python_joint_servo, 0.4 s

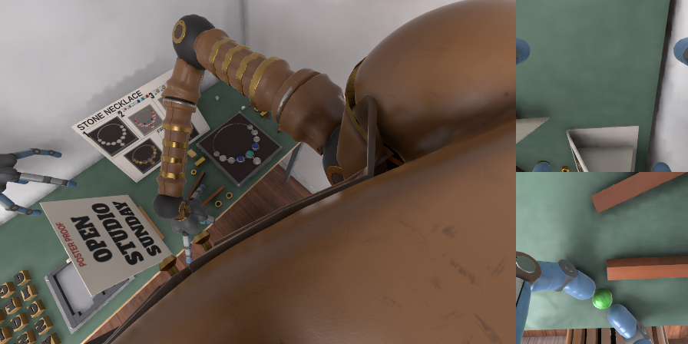R joints -1 87 -131 121 63 -58 -98, 339 83 2, 0 1 -100, -66 -75 -1, 26, tips 0 -23 162, 146 0 158, 0 23 163, -146 0 158. L joints 60 72 -85 84 82 -87 -111, 737 418 167, 2 -20 -98, 68 72 -13, 190, tips 0 105 179, 105 0 179, 0 -105 179, -105 0 179. Torso joints 454. Base. Camera 84 -32 815, 31 -25 -92, -61 -79 0
right.servo_j([-0.012, 1.519, -2.279, 2.108, 1.098, -1.007, -1.716])
right.gripper.move(0.026)
right.move_thumb(0.000, -0.023, 0.162)
right.move_index(0.146, 0.000, 0.158)
right.move_middle(0.000, 0.023, 0.163)
right.move_ring(-0.146, 0.000, 0.158)
left.servo_j([1.051, 1.259, -1.476, 1.459, 1.429, -1.525, -1.936])
left.gripper.move(0.190)
left.move_thumb(0.000, 0.105, 0.179)
left.move_index(0.105, 0.000, 0.179)
left.move_middle(0.000, -0.105, 0.179)
left.move_ring(-0.105, 0.000, 0.179)
torso.move(0.454)
base.move(0.000, 0.000, 0.000)

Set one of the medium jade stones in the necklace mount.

right.servo_j([-0.012, 1.510, -2.286, 2.101, 1.086, -1.004, -1.714])
right.gripper.move(0.024)
right.move_thumb(0.000, -0.021, 0.163)
right.move_middle(0.000, 0.021, 0.163)
left.servo_j([1.051, 1.259, -1.476, 1.457, 1.429, -1.525, -1.937])
